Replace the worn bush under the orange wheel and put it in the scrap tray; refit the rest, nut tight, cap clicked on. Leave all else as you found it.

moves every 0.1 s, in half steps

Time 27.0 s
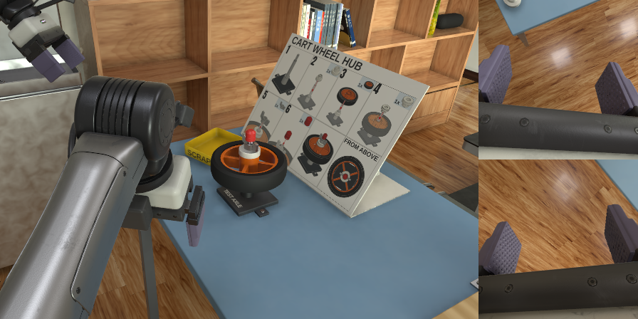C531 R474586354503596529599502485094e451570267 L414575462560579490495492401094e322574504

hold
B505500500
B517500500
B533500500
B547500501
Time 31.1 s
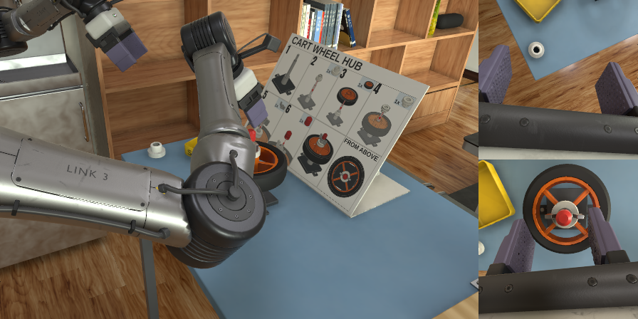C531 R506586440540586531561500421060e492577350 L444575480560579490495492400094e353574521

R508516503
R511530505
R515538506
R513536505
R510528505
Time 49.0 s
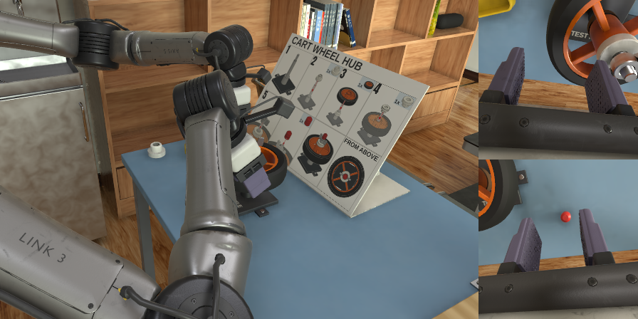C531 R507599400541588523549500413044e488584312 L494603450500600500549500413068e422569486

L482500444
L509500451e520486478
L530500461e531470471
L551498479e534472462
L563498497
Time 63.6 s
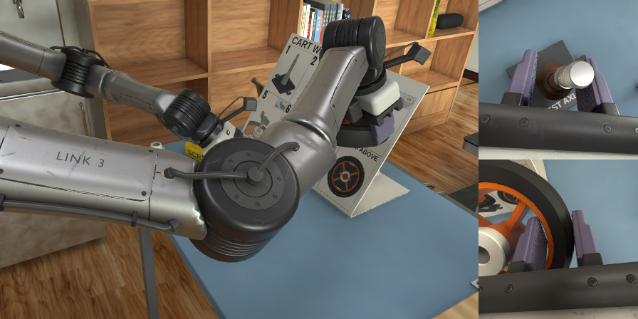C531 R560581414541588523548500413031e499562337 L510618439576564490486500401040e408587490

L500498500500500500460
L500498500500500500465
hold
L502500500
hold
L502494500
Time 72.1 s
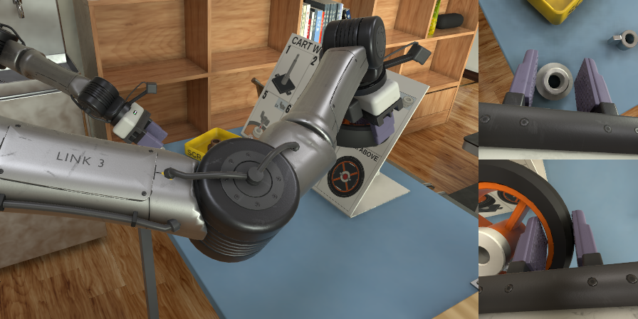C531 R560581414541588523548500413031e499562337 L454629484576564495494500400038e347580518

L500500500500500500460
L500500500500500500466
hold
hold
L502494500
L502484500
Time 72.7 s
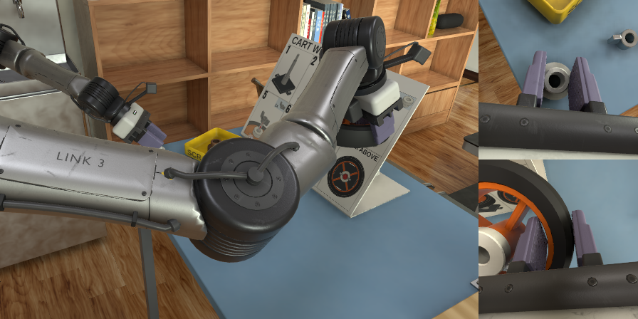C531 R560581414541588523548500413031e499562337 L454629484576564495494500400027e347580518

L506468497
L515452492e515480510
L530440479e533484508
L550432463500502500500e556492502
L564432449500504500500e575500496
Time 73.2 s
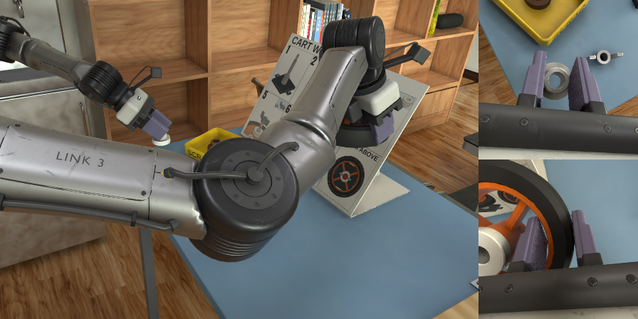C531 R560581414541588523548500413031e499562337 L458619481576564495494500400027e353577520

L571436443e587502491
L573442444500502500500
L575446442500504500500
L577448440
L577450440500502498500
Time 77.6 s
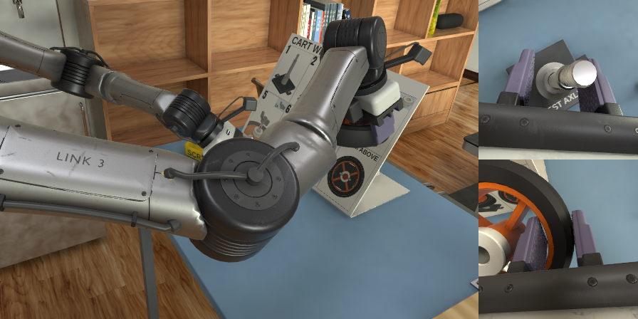C531 R560581414541588523548500413031e499562337 L510618439576564490487500401054e408587490

hold
hold
hold
L496496502
L490490503
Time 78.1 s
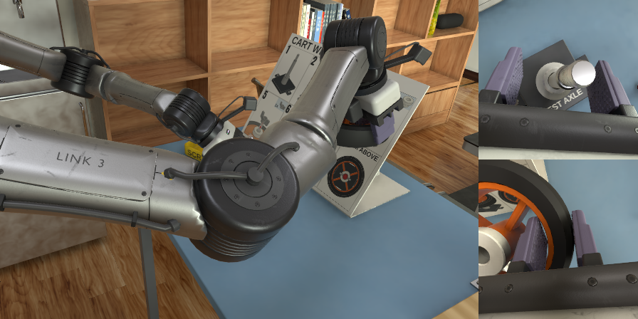C531 R560581414541588523548500413031e499562337 L510618439576564490487500401072e408587491

L479480504
L469468505
L459464508502498504500
L455468511503496512500
L452482517502492522500
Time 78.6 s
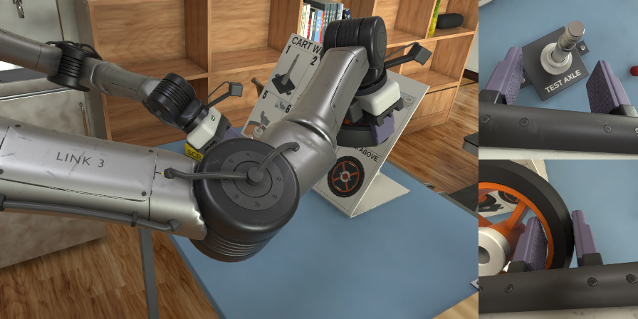C531 R560581414541588523548500413031e499562337 L502611441575566491487500401072e404584496

L451498523503490530500
R496496502 L449510527502488534500e496474520
R485498504 L449516529502488536500
R467502510 L450522531502488536500
R442506518 L450524531500488536500
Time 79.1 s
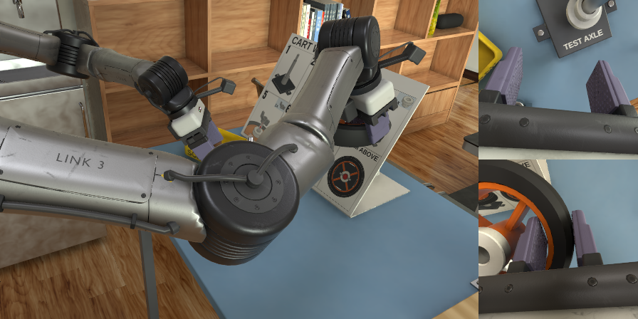C531 R557581415541588523548500412031e498563336 L488613448552585499498500400072e402579501

R421510524 L453526529500486534500
R404512528 L453526529498486534500
R396512531502498502500 L455528529498488536500
R394514533 L455528529498488536500
R400514531 L455528529496488534500
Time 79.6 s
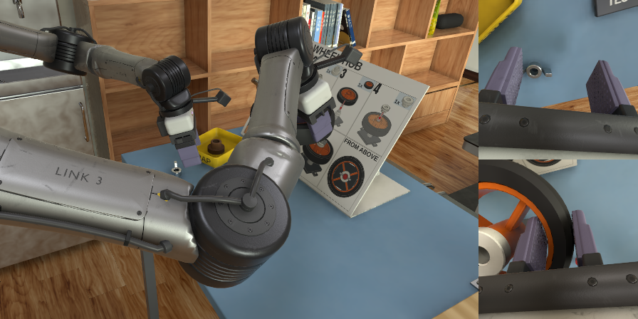C531 R533585422541588523549500413031e496569335 L475620455523597502509500400072e400578503

R411512526 L455528529496488534500
R429508520 L461524526497488530500
R454504515 L474518517497492524500
R477500508 L485512510498494514500
R492496503 L496504504499498506500
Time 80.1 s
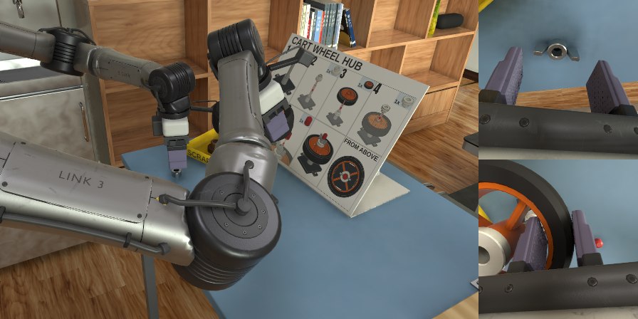C531 R517587426541588523549500413031e495573338 L467625461500600500518500402072e397579504

L500500502
hold
R500496502502500500500
hold
hold
hold
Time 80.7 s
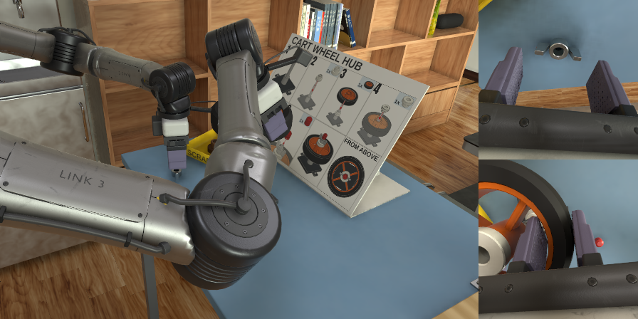C531 R516587427541588523549500413031e495573339 L466625461500600500518500402072e397579504

R500504498
R500512498
R500522498
R500526500
R500538500
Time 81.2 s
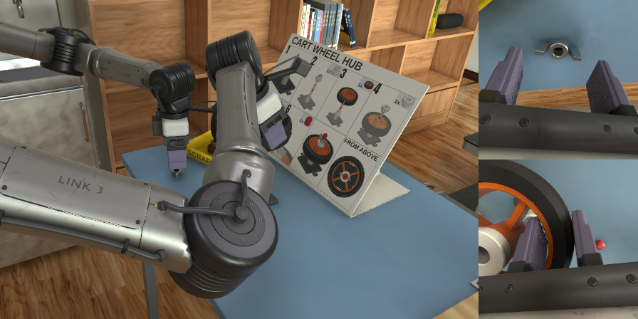C531 R516593426541588523549500413031e494575338 L466625461500600500518500402072e397579504

R500546500
R500556500
R500558500
R500554500
R500542500
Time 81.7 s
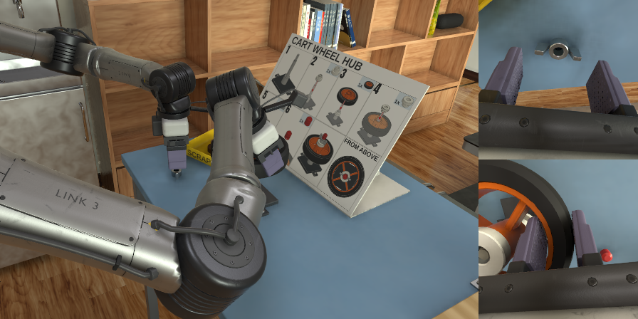C531 R516607426541588523549500413031e491582336 L466625461500600500518500402072e397579504

R500526500
R500516502
R500512502
R500512500
R500506500
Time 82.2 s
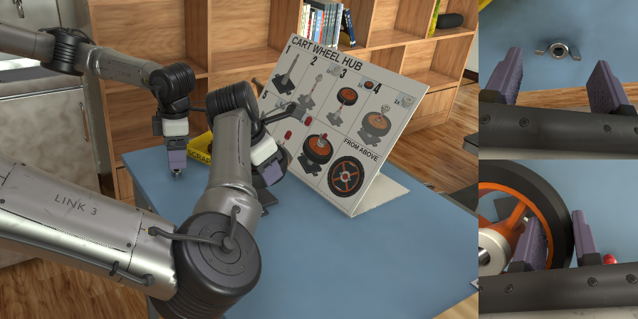C531 R516613426541588523549500413031e490584335 L466625461500600500518500402072e397579504

hold
hold
R500500502 L502506500
R500506500 L500516500
R500510500 L500530500
R500508500 L500538500
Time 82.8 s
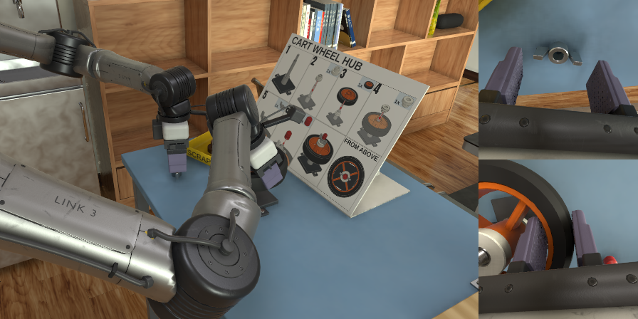C531 R516614426541588523549500413031e489585335 L466628461500600500518500402072e397580504

L500536500
R500500500 L500528500
L500518502
L500512500
L500506500
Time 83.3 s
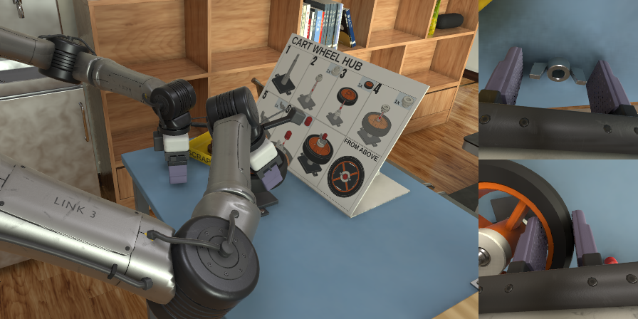C531 R516615426541588524549501413031e489585335 L466635461500600500518500402072e396583502

hold
hold
R500496500502500500500
L500500500
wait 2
R500500500500500500513 L502500500500500500460
L500500500500500500460
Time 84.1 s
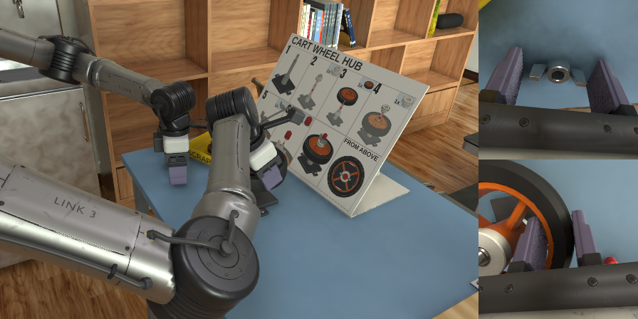C531 R516615426541588523549500413031e489585335 L466635461500600500518500402072e396583502

L500500500500500500460
L500500500500500500460
L500500500500500500460
L500500500500500500490
L500498500500500500490
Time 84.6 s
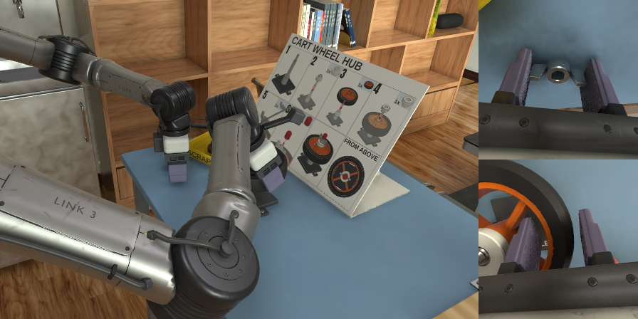C531 R516615426541588524549501413044e489585335 L466635461500600500518500402055e396583502

R500494500 L500490500500500500490
R500486502498500500500 L500480500
R502470502 L504460498
R500458500 L511440495500502500500
R495460487500498500500 L528422487500506500500
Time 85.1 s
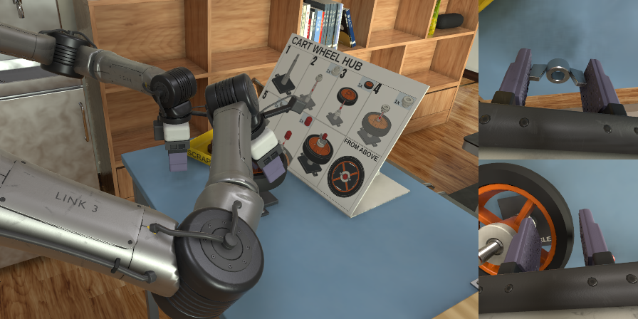C531 R516608426541588523549500413044e490583336 L468626460500600500517500402055e398580503

R491474471500496500500 L545412477500508500500
R484498448500496498500 L562412469500508500500
R478520429502494498500 L570420463500506500500
R470540420502492498500 L575428460500506500500
R470550420502492498500 L577434458500508500500
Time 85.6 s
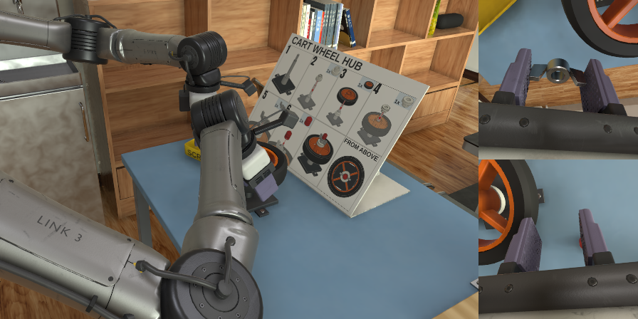C531 R511611411541587526554500416044e489584320 L485605452500600500511500401055e414569496

R475556433500494498500 L583438457500508500500
R482554448500494498500 L585444457500508500500
R488542466 L581456459500506498500
R494530483 L573470462500506498500
R496516496502498500500 L553488474
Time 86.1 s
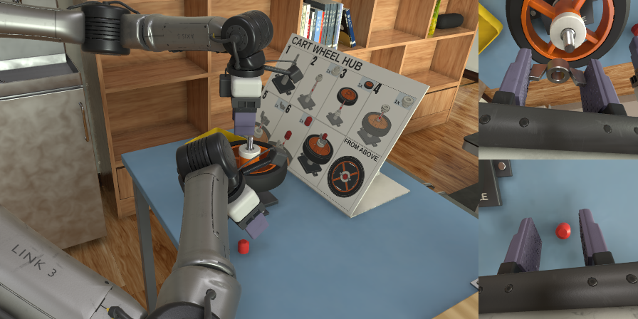C531 R507622401541587528557500418044e484587306 L505594441499600500504500400055e431558478

L532504485
L513510495500502498500
L504506498
L502502502500500500500
hold
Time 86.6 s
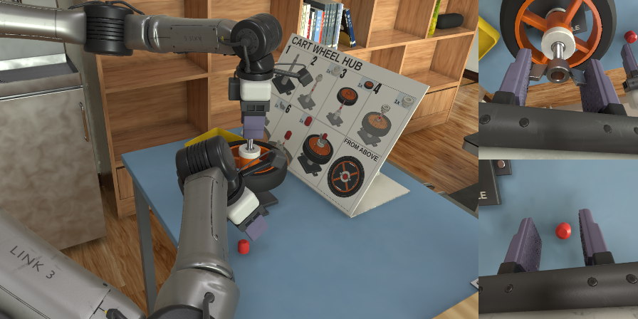C531 R507622401541586529557501418044e484587306 L508595440500600500504500400055e433557473

L500500500
hold
hold
hold
R500502500
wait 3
L498504500
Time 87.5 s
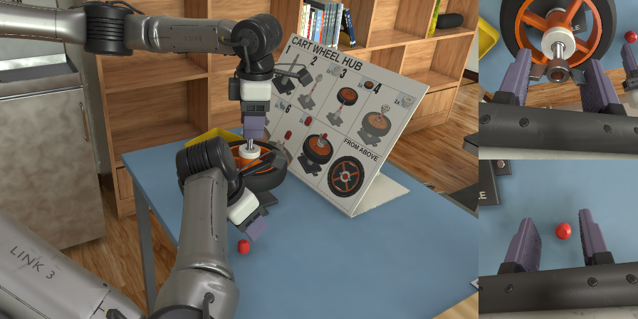C531 R507623401541586529557501418044e484588306 L507595440500600500504500400055e433557473

L498510498
L498518498
L500520500
L500522500
L500524500
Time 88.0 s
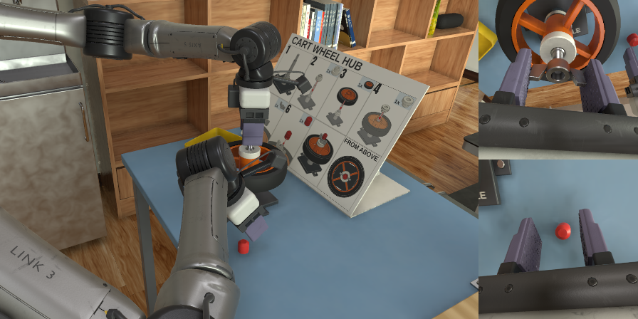C531 R507623401541586529557501418044e484588306 L507599440500600500504500400055e433559473

L500522500
L500516500
L500508500
L500502500500504500500
L500502500500518500500
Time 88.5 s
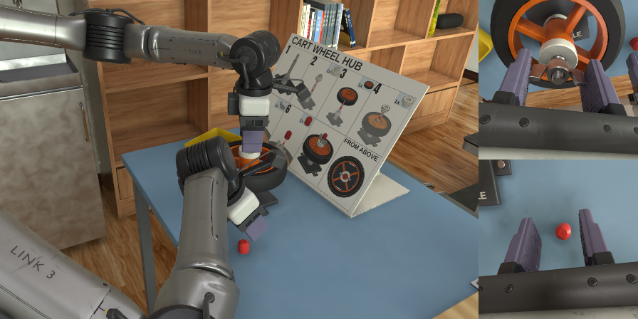C531 R507623401541586529557501418044e484587306 L507602440500600500503500400055e433561473

L500502500500536500500
L500502500500560500500
L500502500500580500500
L500502500500590500500
L500502500500590500500
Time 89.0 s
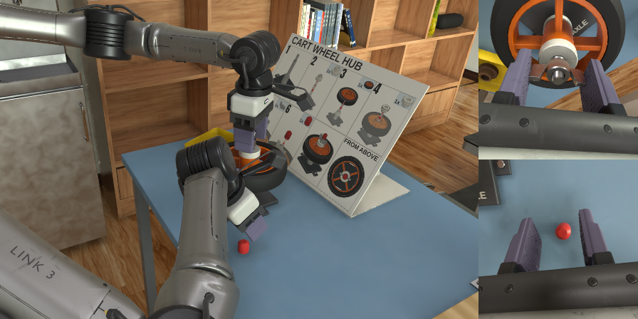C531 R507623401541586529557501418044e484588306 L507602440500600500450500414055e433559473

L500502500500590500500
L500500500500590500500
L500500500500590500500
L502500500500586500500
L502500500500572500500
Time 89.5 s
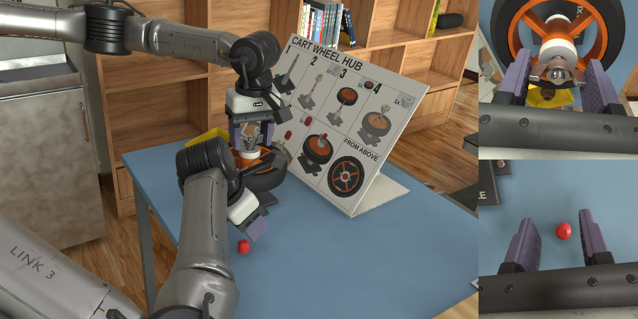C531 R507623401541586529557501418044e484588306 L507602440500600500403500475055e433556474

L502500500500552500500e500502498
L502500500500528500500
hold
hold
L502500500500500500500
hold
